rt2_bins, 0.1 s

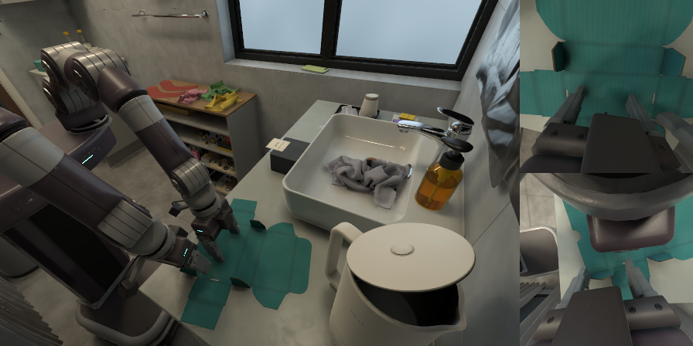R 537 -74 46, 12 26 -96, 99 -1 12, 66. L 581 16 17, 21 -1 -98, -6 -100 0, 78. Base. Camera 816 -294 559, -28 71 -64, 95 31 -7

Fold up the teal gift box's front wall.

0 128 128 128 128 128 128 76 128 128 128 128 128 128 44 128 128 128
